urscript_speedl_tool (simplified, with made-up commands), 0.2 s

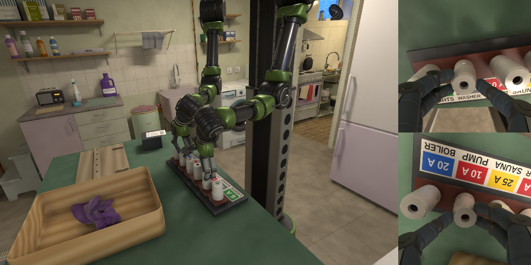R -105 431 830, 0 100 -1, 76 0 -66, 28, tips 0 -24 144, 12 21 146, -12 22 146. L -2 434 654, 1 100 0, -28 1 96, 28, tips 0 23 144, 12 -22 146, -12 -21 146. Base. Camera 529, -3 38 93, 100 7 0

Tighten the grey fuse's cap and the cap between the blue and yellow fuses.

right: speedl(in_tool([0.001, 0.002, -0.005, -0.01, 0.00, -0.07]), a=5)
right: rq_move(227)
right: set_thumb([0.000, -0.056, 0.018])
right: set_index([0.000, 0.029, 0.011])
right: set_middle([0.000, 0.037, 0.011])
left: speedl(in_tool([-0.001, -0.002, -0.004, 0.00, 0.00, -0.05]), a=5)
left: rq_move(227)
left: set_thumb([0.000, 0.050, 0.017])
left: set_index([0.000, -0.045, 0.018])
left: set_middle([0.000, -0.036, 0.015])
set_base([0.000, 0.000, 0.00])
